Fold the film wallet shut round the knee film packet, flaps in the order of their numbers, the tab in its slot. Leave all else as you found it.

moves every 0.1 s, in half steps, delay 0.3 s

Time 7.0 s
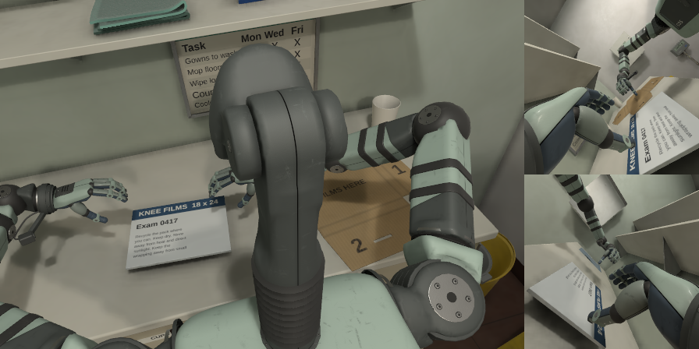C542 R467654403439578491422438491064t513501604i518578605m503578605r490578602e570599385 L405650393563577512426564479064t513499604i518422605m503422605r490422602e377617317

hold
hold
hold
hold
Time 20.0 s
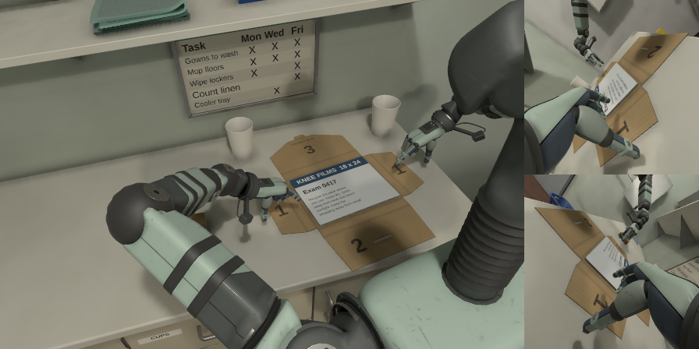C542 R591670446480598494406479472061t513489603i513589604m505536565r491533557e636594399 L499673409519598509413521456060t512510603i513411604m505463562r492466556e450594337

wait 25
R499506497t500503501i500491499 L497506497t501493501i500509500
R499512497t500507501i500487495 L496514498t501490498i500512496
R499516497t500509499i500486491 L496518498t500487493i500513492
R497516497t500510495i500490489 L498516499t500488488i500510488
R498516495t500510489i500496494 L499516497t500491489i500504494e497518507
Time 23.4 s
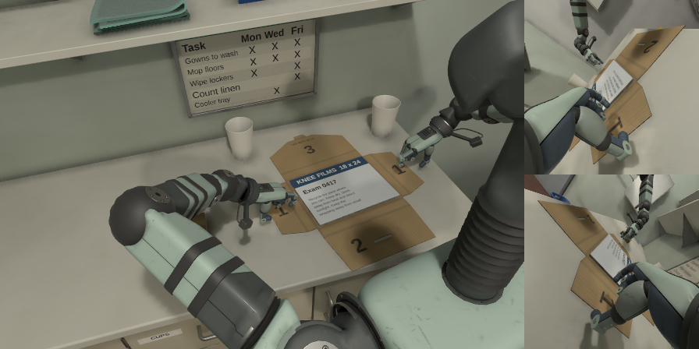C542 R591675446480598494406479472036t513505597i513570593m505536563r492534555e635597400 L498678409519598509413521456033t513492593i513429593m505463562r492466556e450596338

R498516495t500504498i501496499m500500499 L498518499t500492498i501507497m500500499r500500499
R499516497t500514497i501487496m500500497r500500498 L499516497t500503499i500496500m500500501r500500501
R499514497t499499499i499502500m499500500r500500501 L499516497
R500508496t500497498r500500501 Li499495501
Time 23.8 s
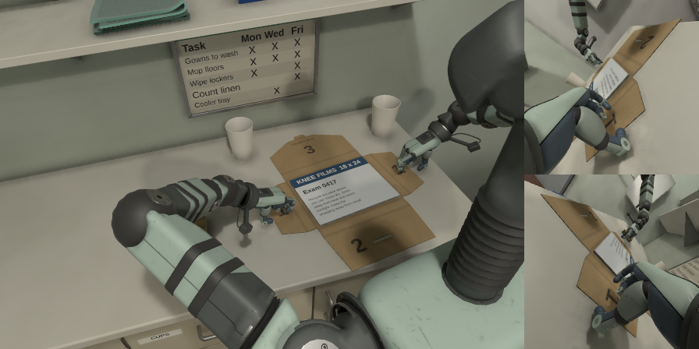C542 R591679446480598493406479472031t513509594i513568591m506536562r492534555e634599402 L498682409519598509413521456025t513487592i513435592m505463562r492466555e449599340

Rt499493498i499508502m500500502 Lt498504500
Rt499495499
Rt499495499 L497508497t499505500
R498502499t501496499 L499508497
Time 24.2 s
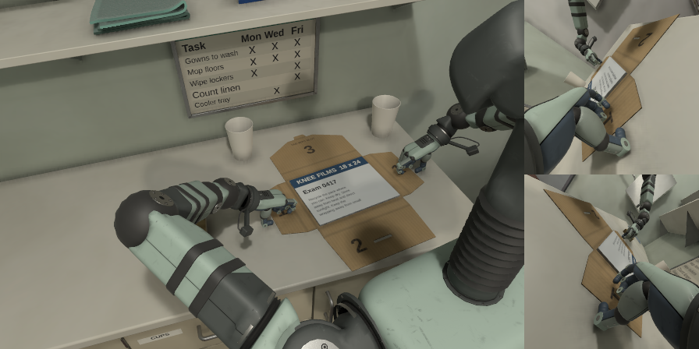C542 R591681446480598494406479472026t512513591i513567591m505536562r492534555e634601402 L498684409518598510412521456027t513487591i513432591m505463562r492466555e450600341

R493502497t501496499 L504506500t500505500
R486502492 L510504502t500505500
R481502490t501498499 L517504505t500504500
R479502489 L521504507
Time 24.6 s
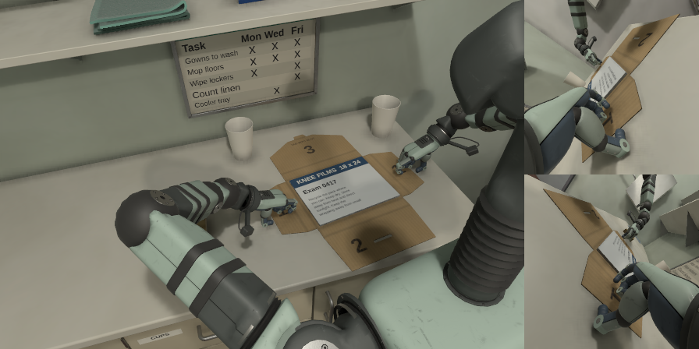C542 R590681446480598494406479472030t512510591i513568591m505536562r492534556e634601403 L498684409518598510412521456028t512488591i513432592m505463562r492466555e450600341

R484502491 L516504503
R489502491499500502500t501501499 L513504501t501499499
R490496487499502502500t502503499 L510498496t501496499
R492488477t502504498 L510490491502504496500t501495499
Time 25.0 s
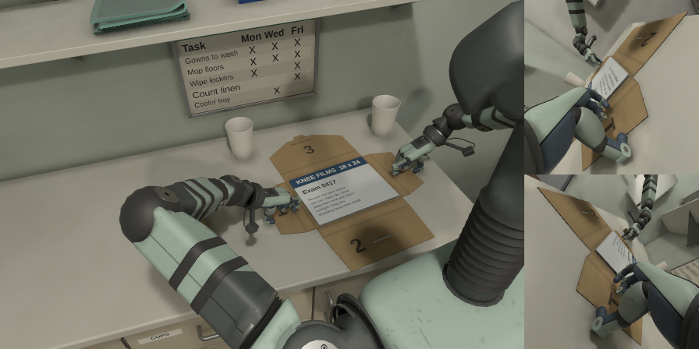C542 R587681445481598494406480472034t512506591i513568591m505536562r492534556e632599403 L501683411518598509412520456035t512495591i513432592m505463562r492466555e451600342

R496478459498504506500t502505498 L513480479503506493500t501494498
R499468441498508510500t500507498 L516470468504508491500t501492498
R501464426498508514500t499508497 L520464458507512488500t500491497
R500464418497508516500e538462456 L522464457508512486500t500490496
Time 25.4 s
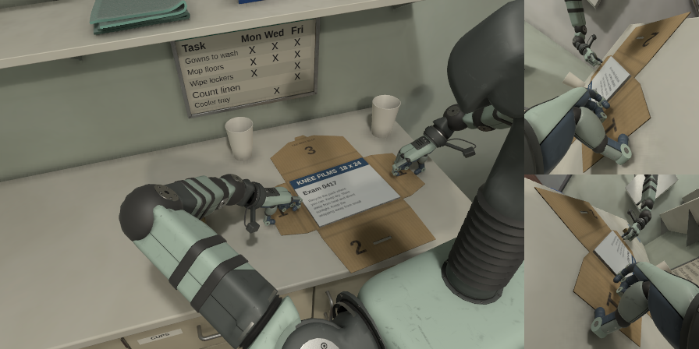C542 R587680443481598494406480473035t514505592i513568591m505536562r492534556e632596402 L501683410518598509412520457036t513496592i513432592m505463562r492466555e451599342

R497468416495510517500t499509496 L526470459507512483500t500490496
R491474418495510517500t500509496 L530474461505512483500t500490496
R490484422496510516500 L531484463504512486500
R489490430495508511500 L529492467503512488500
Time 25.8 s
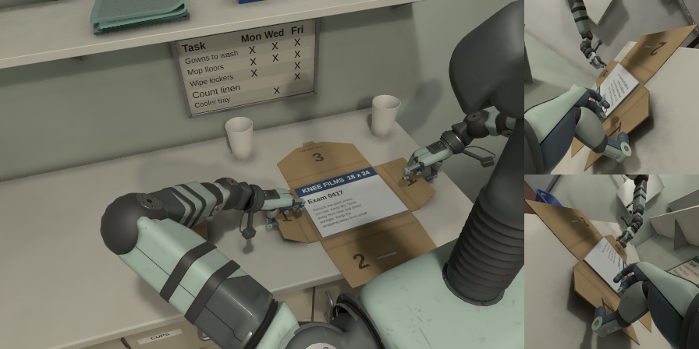C542 R590673428472596495406472480033t512507591i513568591m505536562r492534556e639587393 L503675402526596512411528463032t513492591i513432592m505463562r492466555e448597336

R487494449496506509500 L526496474500508489500t502500499
R487496469497502507500t504497500 L522496483t503503500
R493498482t504494501 L515498491500502496500t503505501
R497496492497502503500t504493501 L508496497t503506501e496508498
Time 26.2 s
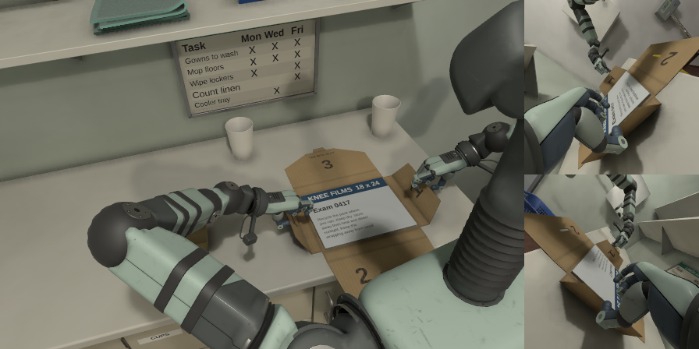C542 R588668414464593496408464487022t511518588i513568591m505536562r492534556e644580384 L508671396535593513412537471022t511482588i513432592m505463562r492466555e445596331

R498470506496508498500t504492501e488482493 L499470506501494498500t503507501
R491446520495514496500t503493501e467462490 L498446521502486496500t503506501
R474456535495522491500t500496501e453464504 L502454540505474493500t500503501
R459488546492530488500t498499500e455482518 L511486557506466492500t498501500
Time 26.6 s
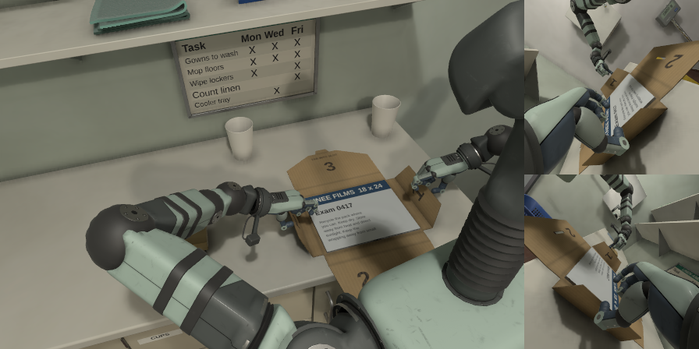C542 R587666412462592495408461489026t513514590i513568591m505536562r492534556e644579382 L510669395537592512412539472026t513486590i513432592m505463562r492466555e444597330

R451506553492534488500e459494524 L517504568506464492500
R450512557492534488500 L521508572508464492500
R449512554492534488500 L523506568508464492500
R450510551493534486500 L522506566508462492500
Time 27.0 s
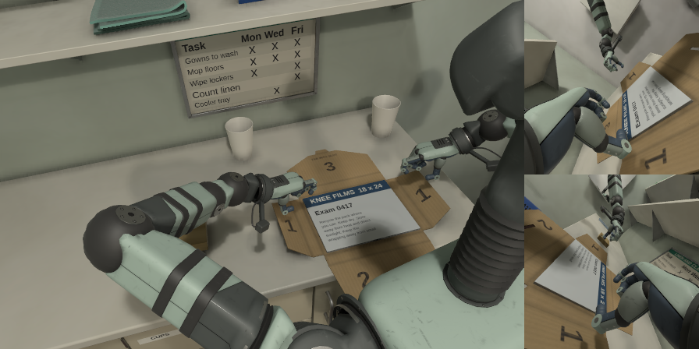C542 R581660421468595497405468507031t514509591i513568591m505536562r492534556e636572382 L512662405537590523421544456030t514490591i513432592m505463562r492466555e444596330

R451508549493534486500 L520506565508462492500
R450508551493534486500 L520506565508462492500
R449510552492534488500 L521508568508464492500
R449512554493534486500 L523508568508464492500
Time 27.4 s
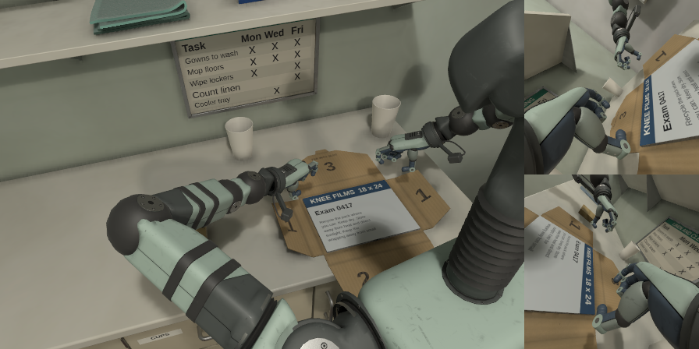C542 R570663433477597498408479533030t513510591i513568591m505536562r492534556e626571387 L516664421534587537438550439030t513490591i513432592m505463562r492466555e448600338

R451512553493534486500 L521508568508462492500
R451510553495534487500 L519506562507464494500e541534546
R449508552495534487500 L512502538504478495500e527524529
R449508552493534486500
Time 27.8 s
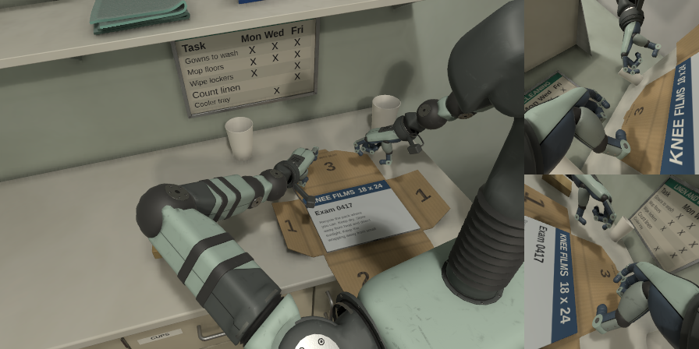C542 R560665445486599497418490556030t513510591i513568591m505536562r492534556e612570391 L520666437527583549459556428030t513490591i513432592m505463562r492466555e455604348

R448510552493534486500 L499498497
R449510554493532486500
R449510554493532486500
R451510555493534486500
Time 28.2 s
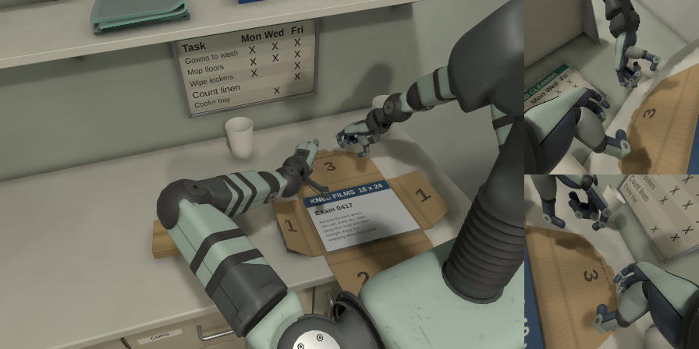C542 R549667457495600494434501575030t513510591i513568591m505536562r492534556e596573394 L522666444522581555471559425030t513490591i513432592m505463562r492466555e460608354

R451510555495534487500
R453510550494532489500
R470506529497520492500
R490500509 L502498496
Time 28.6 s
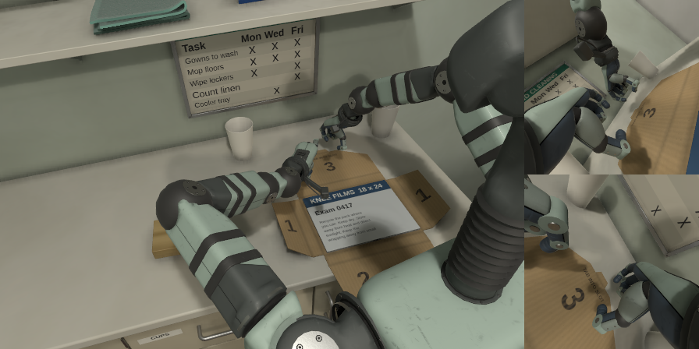C542 R538670469503599488455512589030t513510591i513568591m505536562r492534556e581582397 L522667444522581555470559425030t513490591i513432592m505463562r492466555e460608354

hold
hold
hold
hold
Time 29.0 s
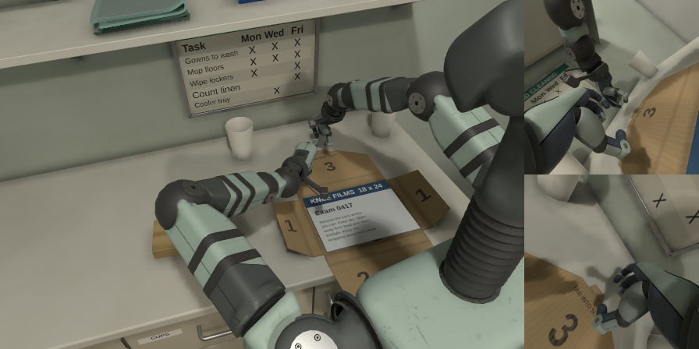C542 R533671474506599485467516593030t513510591i513568591m505536562r492534556e572592399 L522667444522581555470559425030t513490591i513432592m505463562r492466555e460608354

L498502499
R500498496 L496502498
hold
hold
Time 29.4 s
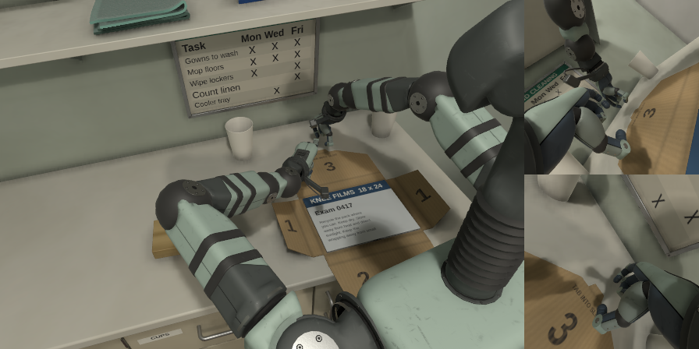C542 R533671474506599485467516593030t513510591i513568591m505536562r492534556e572592399 L522667444522581555470559425030t513490591i513432592m505463562r492466555e460608354

hold
hold
Lt509496503i500493502m500500504r500500501
Lt531480502i501476504m499493524r500502511
Lt543462493i505462499m498460542r498482538
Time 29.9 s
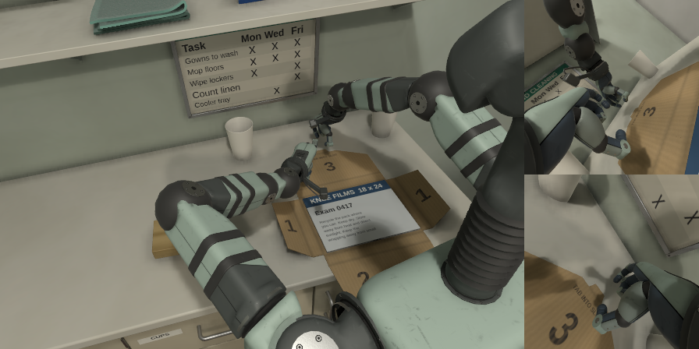C542 R533671474505599485467516593030t513510591i513568591m505536562r492534556e572592399 L521667444522581555470559425030t513490591i513432592m505463562r492466555e460608354

Lt536448480i506462491m498422527r495440541
Lt511445471i507475489m500421501r494415514
Lt490457475i506487490m501450484r496430487
Lt490477484
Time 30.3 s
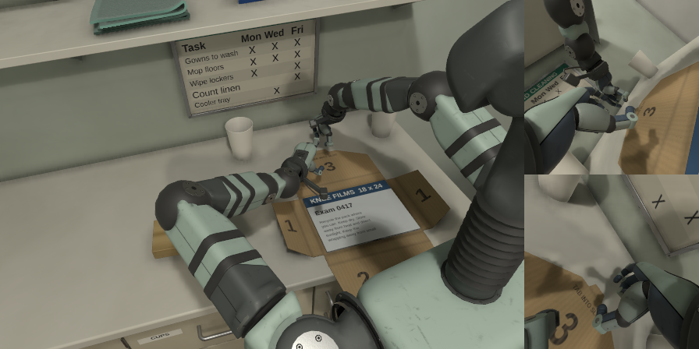C542 R533671474506599485467516593030t513510591i513568591m505536562r492534556e572592399 L521667444522581555470559425031t551465591i515400594m503442600r491461584e460608354

Lt493493496i499503504m500501500r500491492
Lt497510507i493529520m499530514r500514510
Lt490523512i492557525m500571504r503555517
Lt480533509i496568514m501577473r505580491
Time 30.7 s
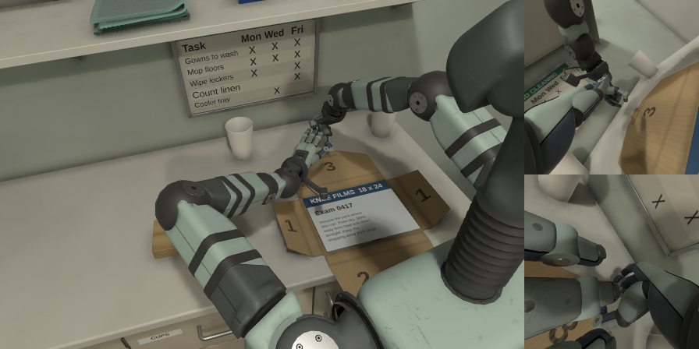C542 R533671474506599485467516593030t513510591i513568591m505536562r492534556e572592399 L521667444522581555470559425024t553416562i522381583m504376591r485380584e460608354

Lt471537497i499547503m502551458r505565461
Lt478526494i500522498r503531460
Lt488514495i500508498
Lt495503497i500503499m500501496
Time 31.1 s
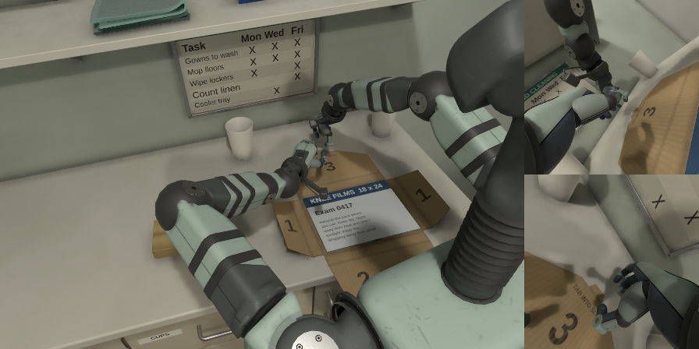C542 R533671474506599485467516593030t513510591i513568591m505536562r492534556e572592399 L521667444522581555470559425000t536441574i514443608m504456584r490451590e460608354

R502500496t500501500i500499500 L503502499t497503499i500505499r500500496
R501510498500502500500t500505500i500495500 L517520512500496500500
R502522501500504500500 L535542526500490500500t499502500
R502530505500504500500t500505500i500495500 L546554535500488500500r500500499
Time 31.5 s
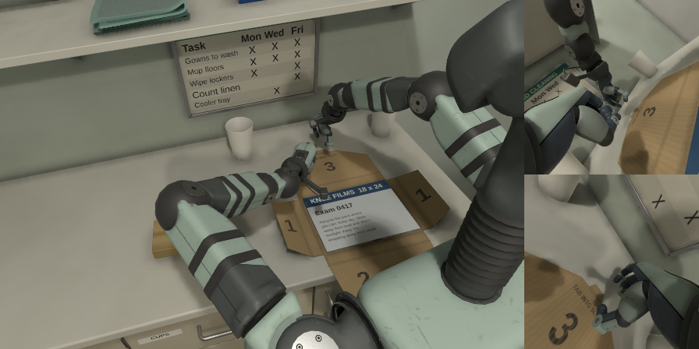C542 R533671474506599485467516593030t513510591i513568591m505536562r492534556e572592399 L521667444522581555470559425000t519461568i514457605m505463563r492466559e460608354

R502530505500506500500t500502499i500498499 L544556534500488500500
R501528503t500508498i501492497m500500498r500500498 L528550521
R500526500502504501500t500499500i500499500m500501500r500501500 L511542505
R501522498t500499500i500498500m500500501r500501500 L499524497
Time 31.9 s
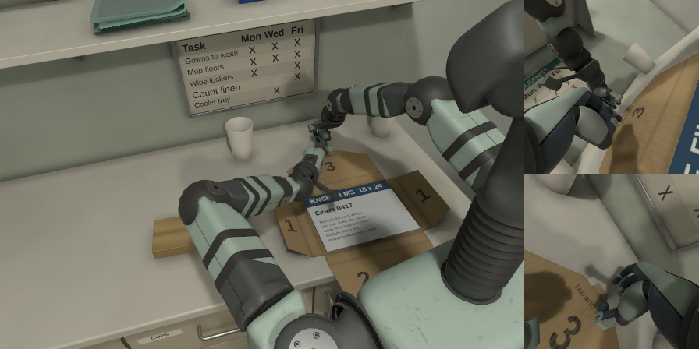C542 R533676475505599485470516594022t513515591i513563592m505536562r492534556e572595400 L529676450518581556475559423000t518463568i515461604m505464562r492466556e467614360

R500518496500502500500i499503502m500500501r500500501 L497510497
R501510492 Li500499500
R504506486
R506506481t501500501i500502501 Li500499500
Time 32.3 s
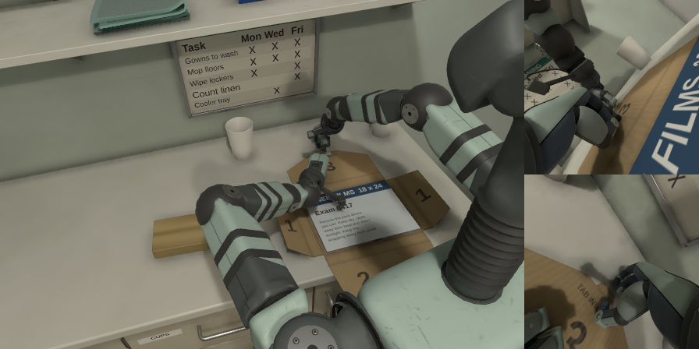C542 R533681475505599485472515595019t513516590i514560591m505537562r492534555e571599401 L531683452517581557477559423000t518463568i514460605m505464562r492466556e473621363

R505506478 Li500498501
R504504484
R502504490i500500501 L499508497
R501502492 Li499500500
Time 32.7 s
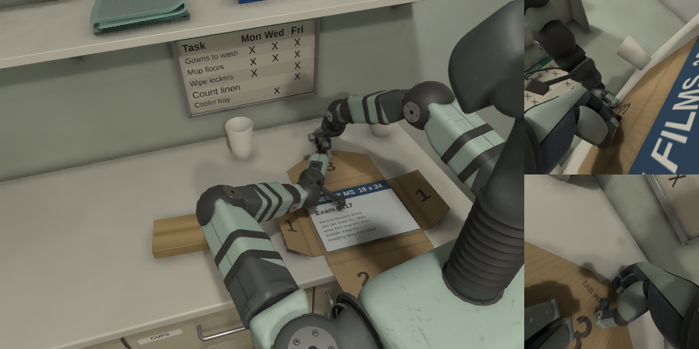C542 R534682473504599486472515595021t514516590i514562591m505537563r492534556e571597401 L531683452517580557477559423000t518463568i515460605m505464562r492466556e473621363

R502500490 Li500501500
R502496490i500497500
R503494488
R504494486500500500500i500494499 Li500501499
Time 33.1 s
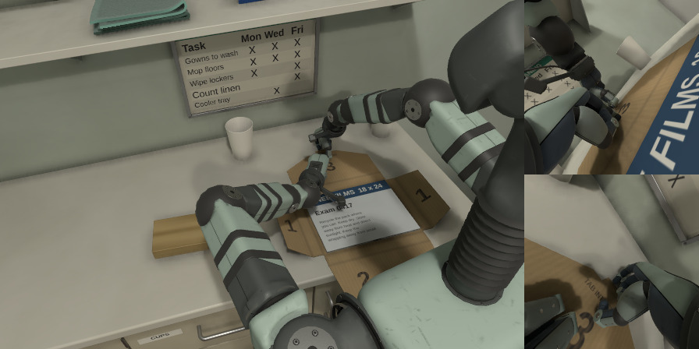C542 R534681472504599486472515595022t514516591i513565592m505537563r492534556e571596400 L531683452518580557477559423000t518463568i514458605m505464562r492466556e473621363

R505494483502500501500
R506494481i501491498
R505494478i502490497 Li500501500
R503500477500500500500i502488497 Li499496502
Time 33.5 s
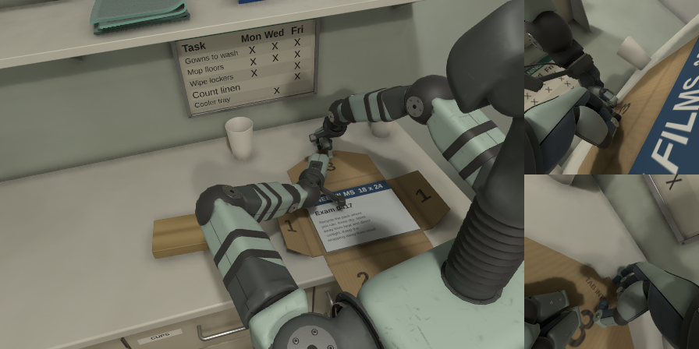C542 R534680471504599486472514595024t514516591i513568593m505537563r492534556e571594399 L531683452518580557477559423000t518463568i514459605m505464562r492466556e473621363

R503506477502500501500i502487496 Li500499501
R503514477500498500500i502487497
R502520481 Li500501500
R499518491
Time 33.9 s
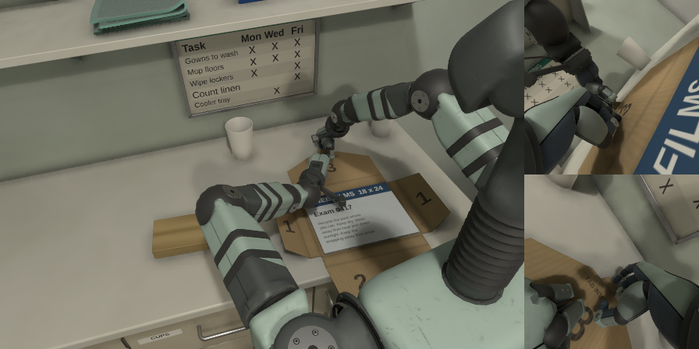C542 R535678469503599489473512596023t514516591i513566591m505537563r492534556e572590398 L531683452518580557477559423000t518463568i514460605m505464562r492466556e473621363

R500514496i500500501
Ri499503502
Ri499505502 L498506499
R501484498504500502500i499506503 L498484499e493494497
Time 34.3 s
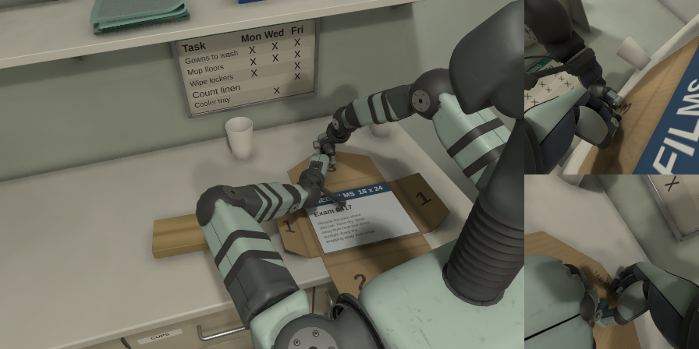C542 R535682466503599488472512595017t514516591i515554589m505537562r492534556e572590398 L531683452518580557477559423000t518463568i515460604m505464562r492466556e473621363

R501464498510500502500i499507503 L495456496499502502500e484476491
R502442501516500504500i499506502 L480432474502514501500
R502430501517500505500i500503500 L463424445504528500500i500499500
R510438502516490504500i500501500 L450438422505536498500
